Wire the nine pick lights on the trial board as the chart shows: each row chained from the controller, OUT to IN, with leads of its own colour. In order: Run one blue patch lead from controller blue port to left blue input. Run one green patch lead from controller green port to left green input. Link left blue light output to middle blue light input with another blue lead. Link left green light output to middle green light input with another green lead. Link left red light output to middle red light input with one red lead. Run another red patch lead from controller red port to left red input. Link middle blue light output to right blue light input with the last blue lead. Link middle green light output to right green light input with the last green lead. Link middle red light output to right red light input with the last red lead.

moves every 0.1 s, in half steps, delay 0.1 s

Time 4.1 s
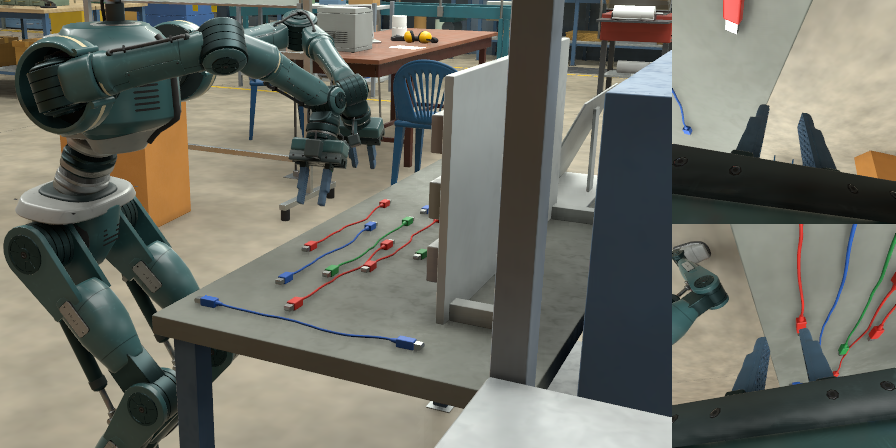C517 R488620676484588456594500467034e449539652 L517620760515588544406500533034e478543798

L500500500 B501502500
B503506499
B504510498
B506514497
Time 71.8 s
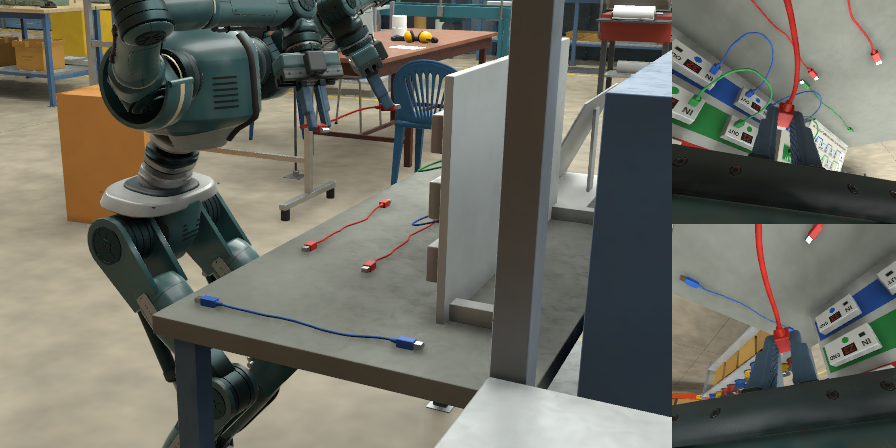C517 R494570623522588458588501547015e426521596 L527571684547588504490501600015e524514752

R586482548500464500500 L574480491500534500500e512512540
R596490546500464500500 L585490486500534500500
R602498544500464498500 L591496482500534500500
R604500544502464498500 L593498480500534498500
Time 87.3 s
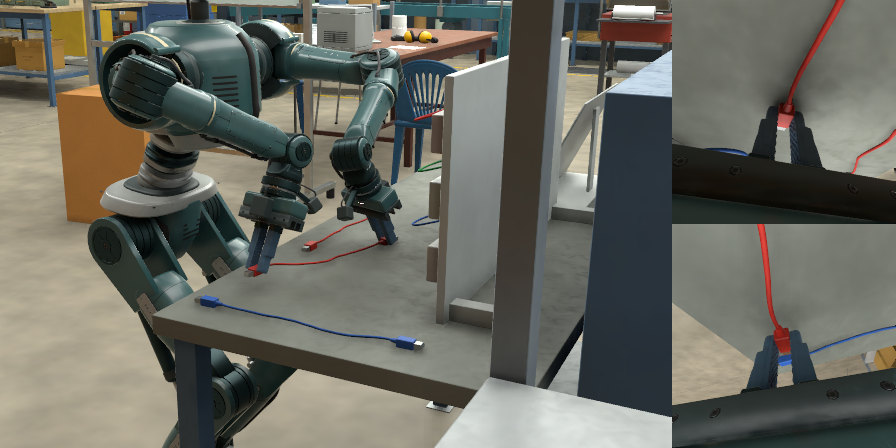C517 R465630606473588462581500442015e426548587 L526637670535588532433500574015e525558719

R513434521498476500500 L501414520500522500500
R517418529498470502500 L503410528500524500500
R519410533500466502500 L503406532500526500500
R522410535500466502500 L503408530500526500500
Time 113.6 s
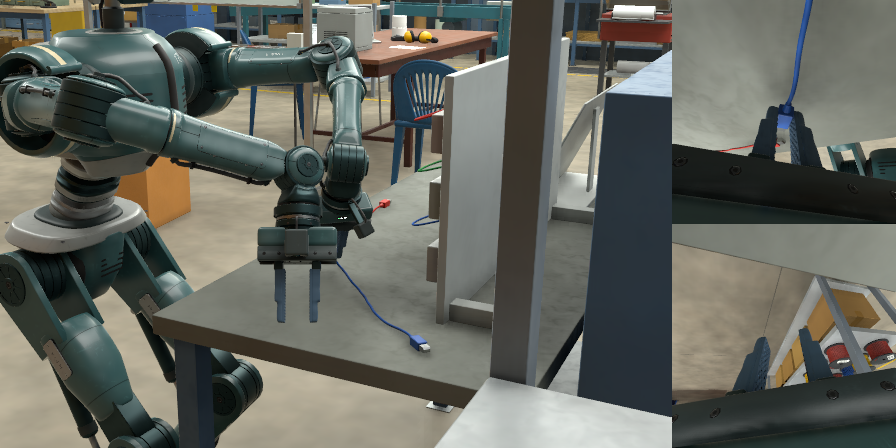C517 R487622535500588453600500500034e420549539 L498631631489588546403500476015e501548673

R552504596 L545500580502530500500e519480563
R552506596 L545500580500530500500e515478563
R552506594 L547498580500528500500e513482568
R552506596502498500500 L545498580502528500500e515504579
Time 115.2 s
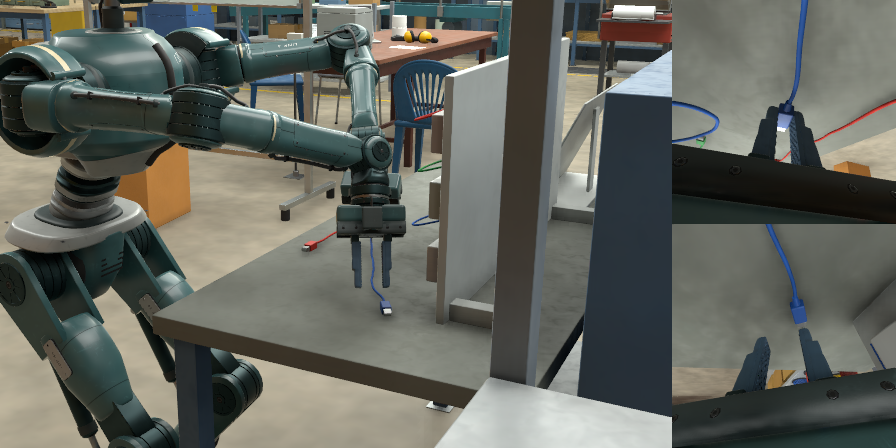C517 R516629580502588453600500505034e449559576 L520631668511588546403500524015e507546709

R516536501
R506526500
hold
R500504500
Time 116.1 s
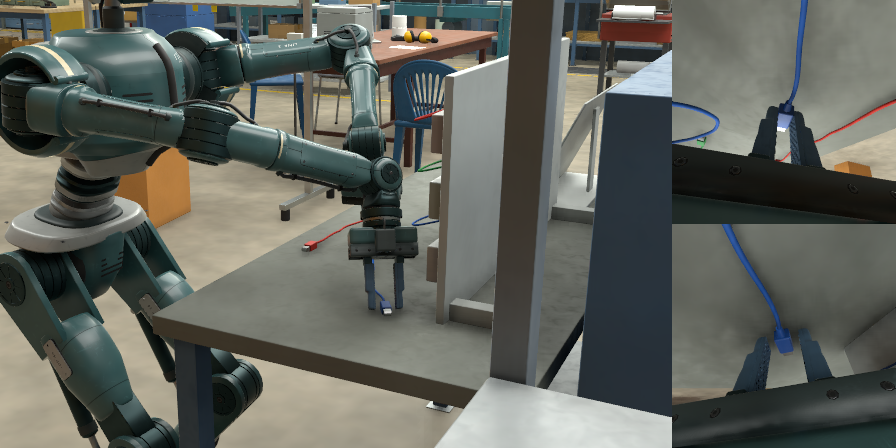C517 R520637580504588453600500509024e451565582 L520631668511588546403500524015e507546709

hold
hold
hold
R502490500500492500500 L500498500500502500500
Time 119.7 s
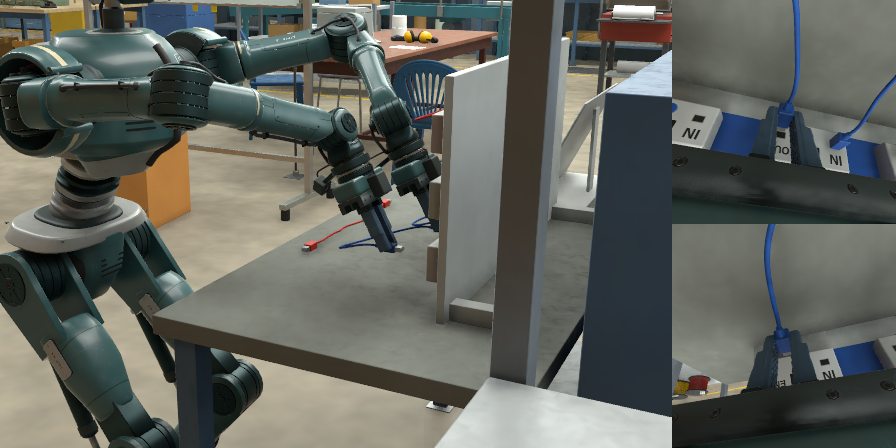C517 R522618600542588478546500589015e444549566 L548619630542588478547500588015e506540709

R500500500
L502500500502500502500
L512504499502502506500
L522506497502502510500
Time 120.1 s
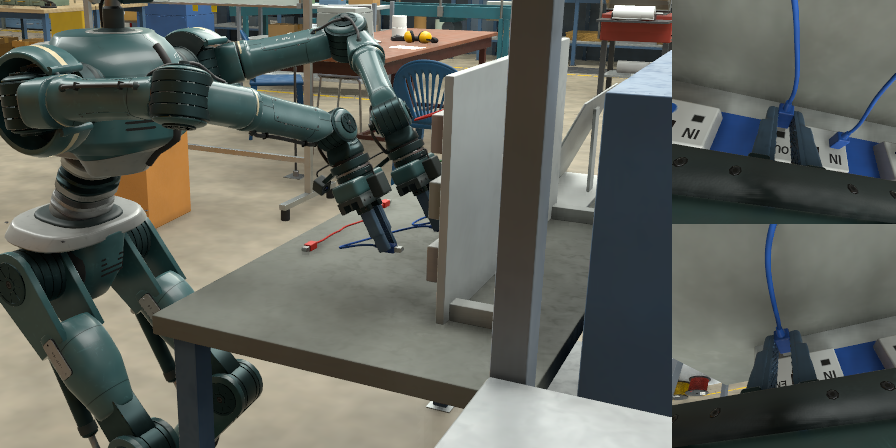C517 R522618600542588478546500589015e444549566 L548619631542588478547499588015e506540709

L524506495502502508500
L520502491
L518500489
L518500491
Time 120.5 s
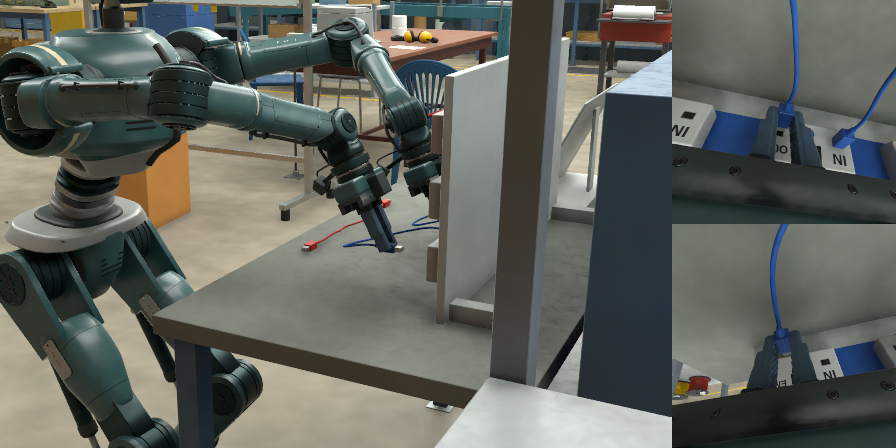C517 R522618600542588478546500589015e444549566 L552620630537591479548500588015e507542707

L520500491
L522500489
L523502487
L524502489
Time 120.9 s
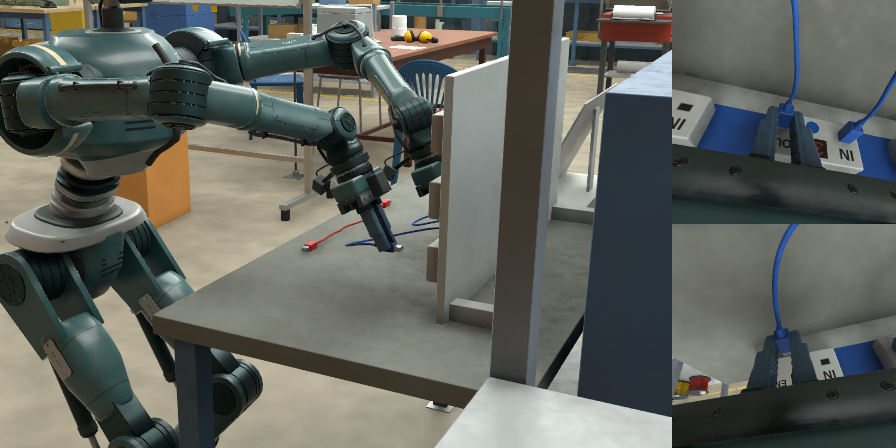C517 R522618600542588478546500589015e444549566 L556619628537591479548500588015e507544704

L520502491
L514502493
L506502498
L498502502
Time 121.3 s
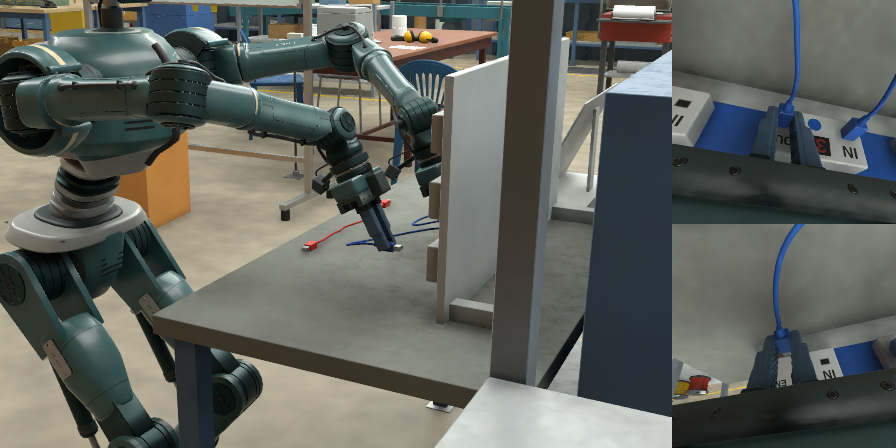C517 R522618600542588478546500589015e444549566 L557619627536591480548500588015e507544702

L496502502
hold
hold
L498502502500500502519
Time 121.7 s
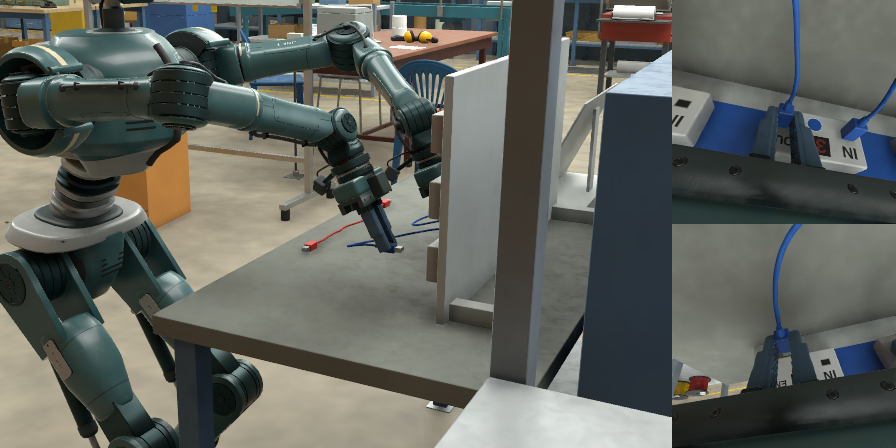C517 R522618600542588478546500589015e444549566 L557619627538590479548500588015e507544704

hold
L498500502
hold
R502500502 L498496500
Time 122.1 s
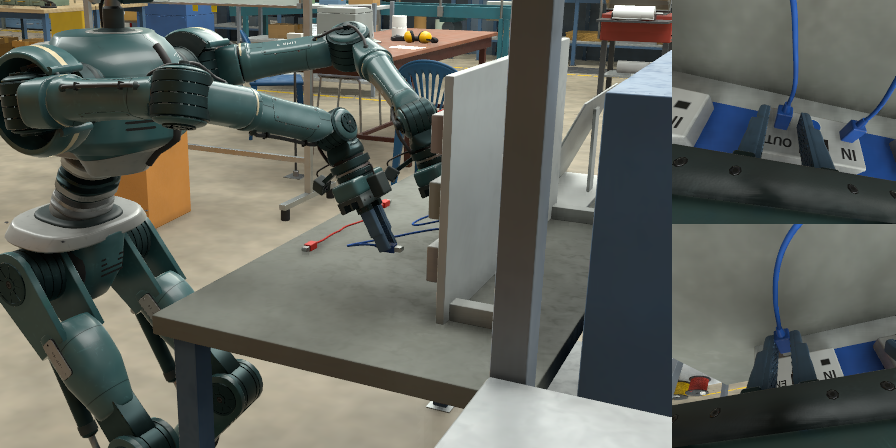C517 R522618600542588478546500589015e444549566 L556620628537591479548501588034e507544704

R515502513 L490476504
R527504525 L483454513
R533504527 L473442529500500498500
R533502523 L464450544500500496500
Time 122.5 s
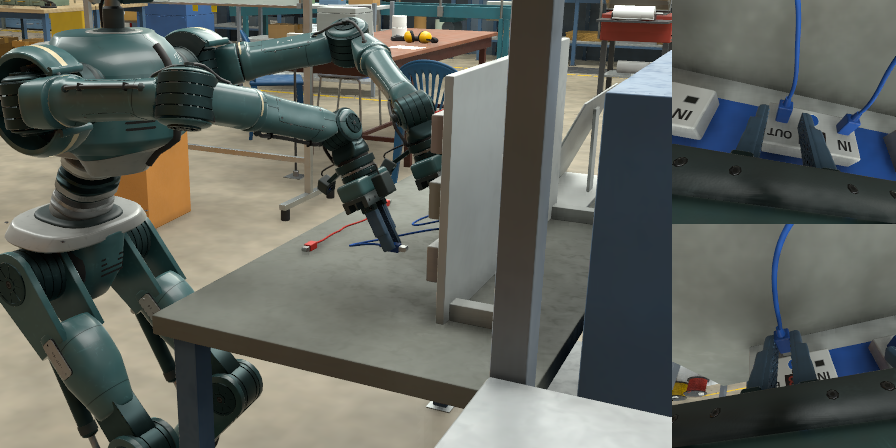C517 R525618603541588478546500589015e446550569 L554615629537590479548501588034e507541706

R533502521 L450468556500498496500e483466569
R535502519 L439486563498498496500e481476573
R535502515 L431496563498500496500e479486575
R530500509 L432502557500500496500e483504569
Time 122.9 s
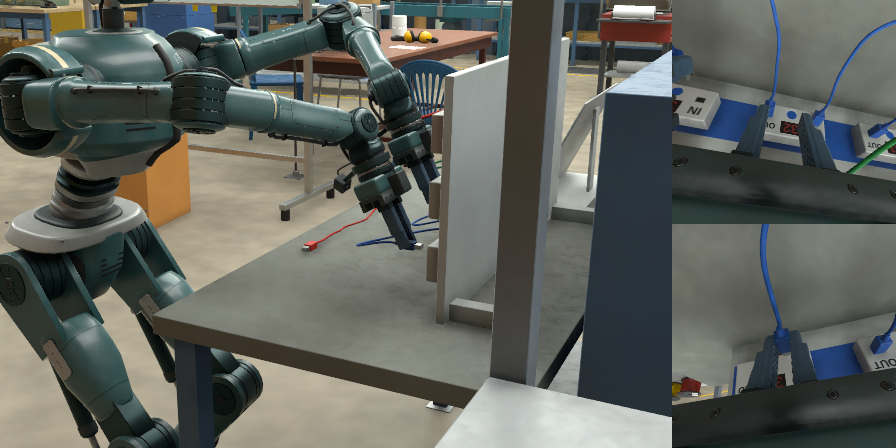C517 R533619607541588478546500589015e451553579 L542607641541589478547500588034e502534725

R518500505 L457502534
hold
L500500500
R500500498 L500502500
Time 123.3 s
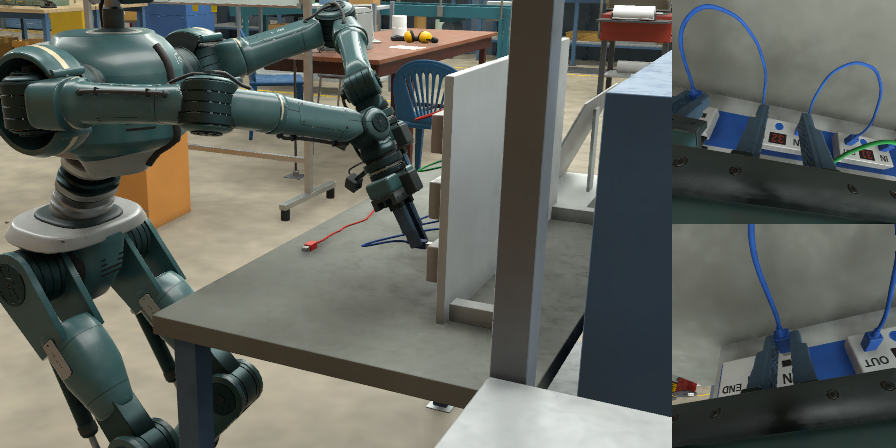C517 R536619608542588478546500589015e451554582 L535607647542588478547499588034e501535730

R502500496
R509500486498500500500
R517500477496498500500
R521500479
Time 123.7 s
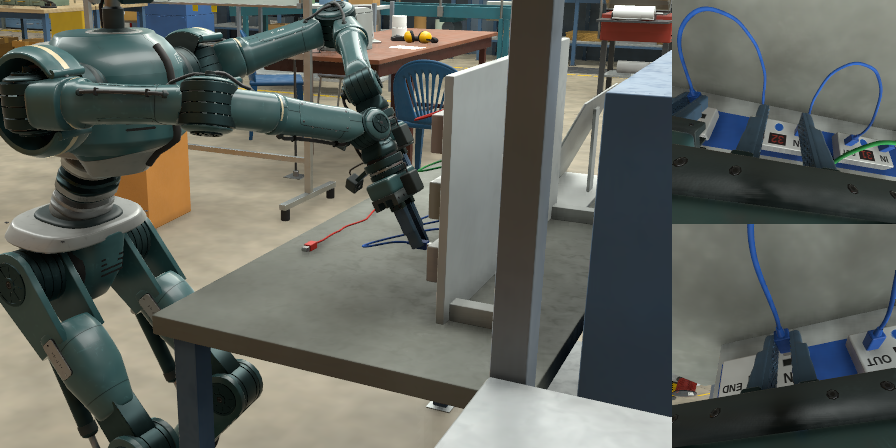C517 R537619607542588478546500589015e451555582 L535607647542588479547499588034e501535730

R519500485
R518500491
R518500491
R520500489
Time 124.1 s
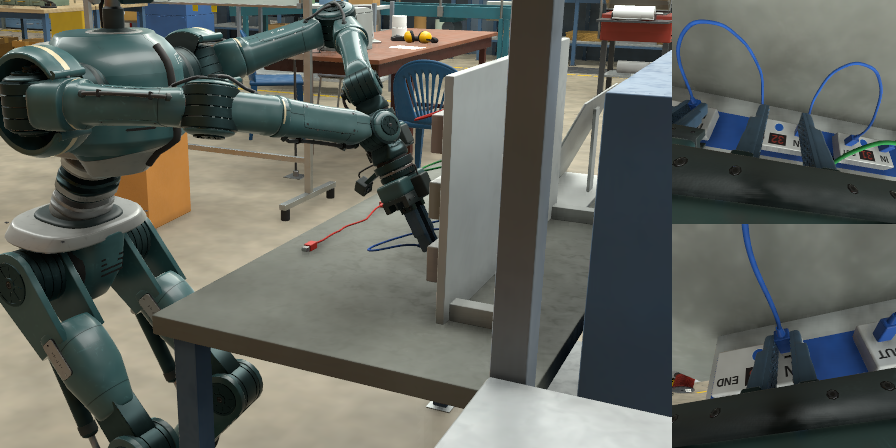C517 R542619604542588477545502589015e452557585 L535607647542588479547499588034e501535730

R522500489
R523500487
R523500485
R519500487
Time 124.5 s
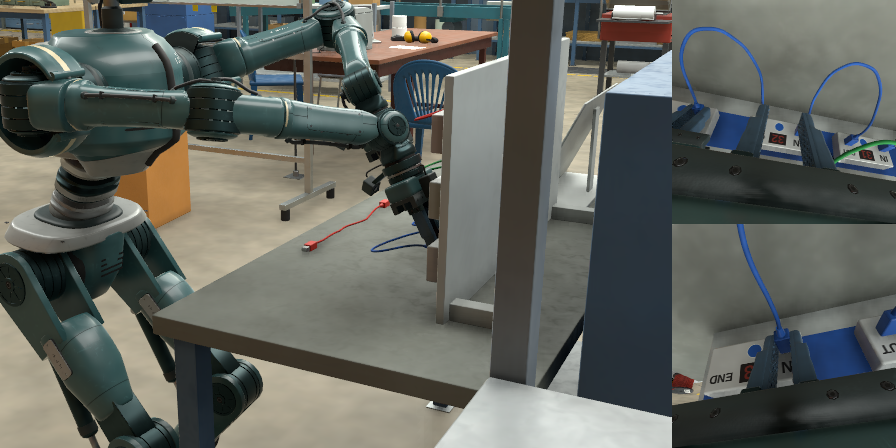C517 R544619602541589477546502589015e453558588 L535607647542588479547499588034e501535730

hold
R508500496
R498500500
hold
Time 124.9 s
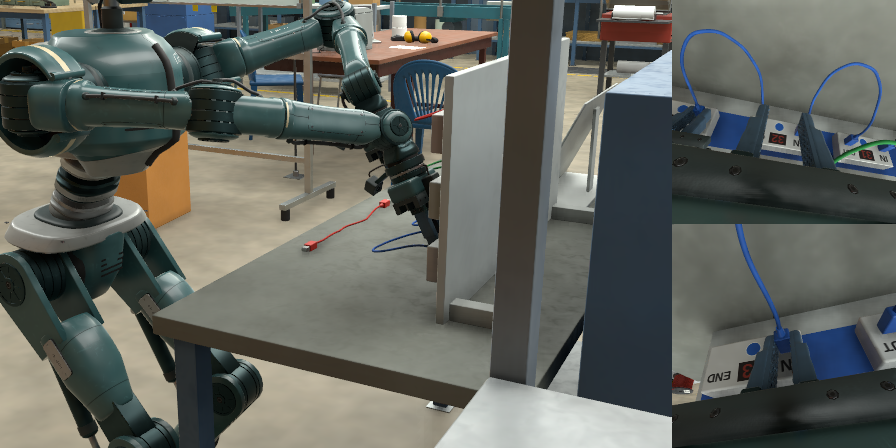C517 R545619602540589477546502589015e453558589 L535607647542588479547499588034e501535730

R498500500500500498500
hold
hold
R498500500500500500519
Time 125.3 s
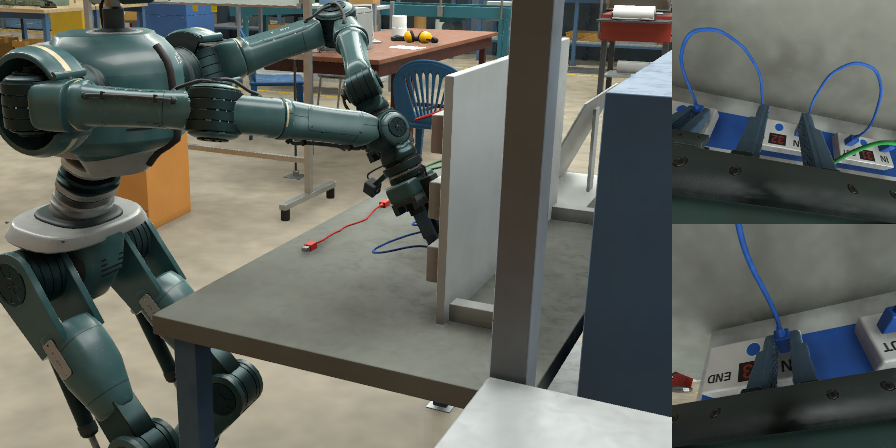C517 R545619602542588477546501589015e453558587 L535607647542588479547499588034e501535730

hold
hold
hold
R498496502 L498502502498496500500
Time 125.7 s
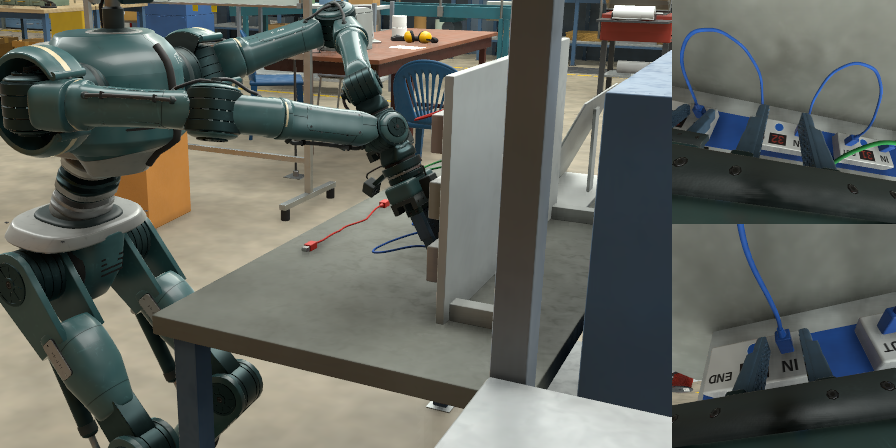C517 R544619602542588477546501589034e453558587 L535607647542588479547499588034e501535730

R484476507500502500500 L492508508498484500500
R464458512500506500500 L483514517500470500500
R434466507500516500500 L479516525500462500500
R406490502500528500500 L479518531500460500500
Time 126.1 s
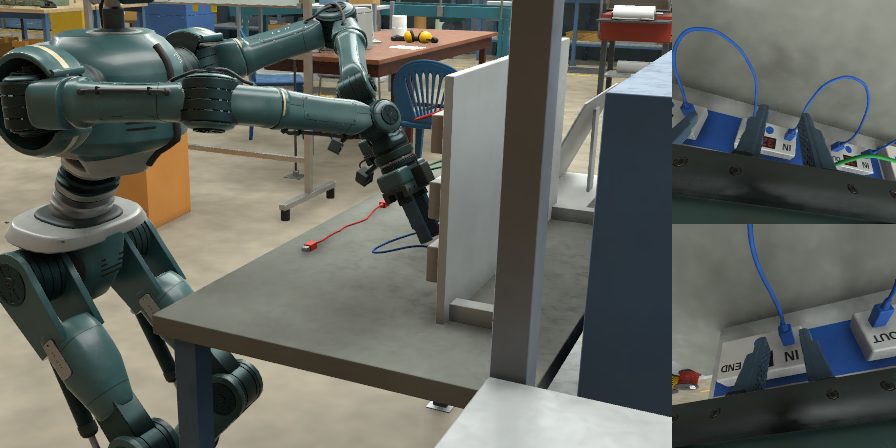C517 R537613604541588475550501586034e451551580 L532610650545588486530500595034e501535729

R392506497500534502500 L481518533500462500500
R390508497502536502500 L481518531500462500500
R388508499502538502500 L483516529500462500500
R388510501500538502500 L485516527500462500500
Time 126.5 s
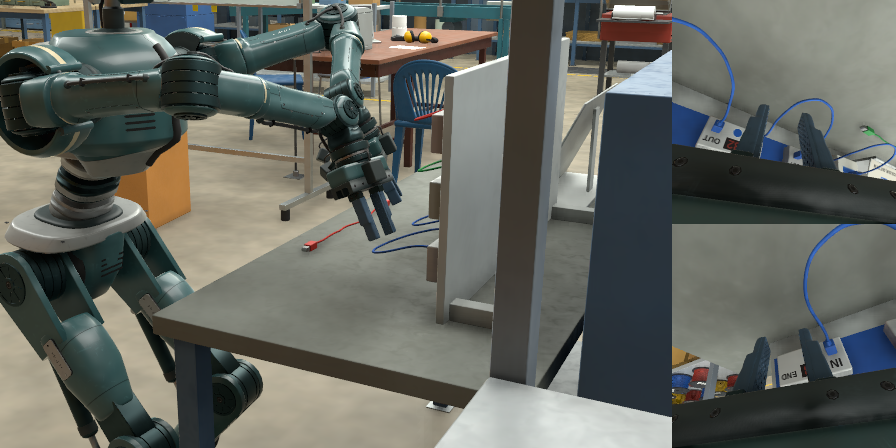C517 R517614603535588467568500574034e447546572 L529613656547588497506500600034e502536728

R388510503500538502500 L485516525500462500500
R388510505500538502500 L485516523500460500500
R390508509500538502500 L485516521500460500500e505498478
R392508511500538502500 L483516519500462500500
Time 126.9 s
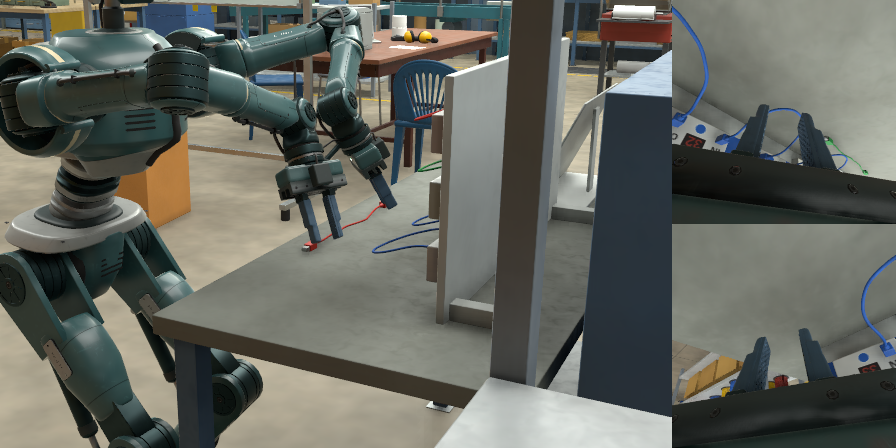C517 R494616604525588459585500553034e443543566 L526616661546588511477500597034e503538725

R392508513500538502500 L481516517500462502500
R394508513500538502500e500500500 L479516515500462502500
R397510514500538502500e502502502 L477516515500462500500
R397510516500538502500 L475516513500462500500
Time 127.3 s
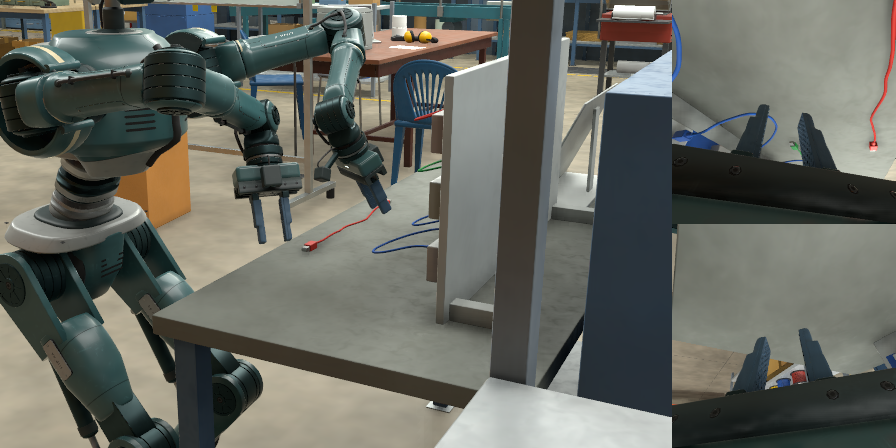C517 R469617606512588454597500525034e442543564 L521620665541588524448500586034e505539720

R397510520500538502500 L472518511500460500500
R399508520500538502500 L470518511500460500500
R399508520500538502500e508512510 L468518511500462500500
R399508520502538500500e509490522 L466518511500462500500
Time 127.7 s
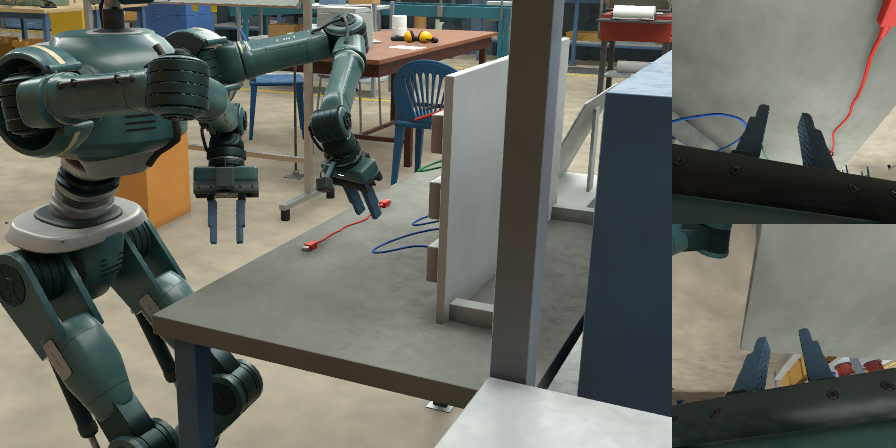C517 R450619610501588453600500502034e443545565 L515623667533588534428500570034e506541716

R399508522500538500500e513488523 L462518512500462500500
R407508520500536502500e511504520 L464516512500464500500
R440506513500522502500 L478510507500478500500
R478502505 L492504502
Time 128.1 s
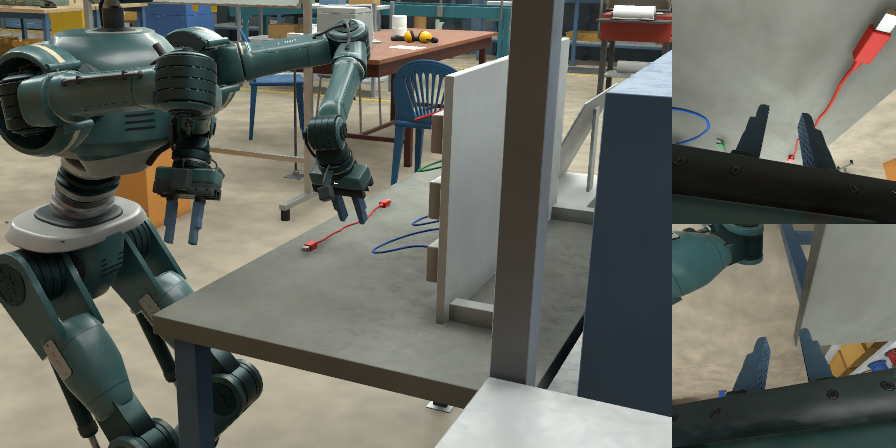C517 R430621614489588454597499476034e446545570 L508627670523588542412500548034e507544713

hold
hold
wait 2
L500500500500498500500
B500502500
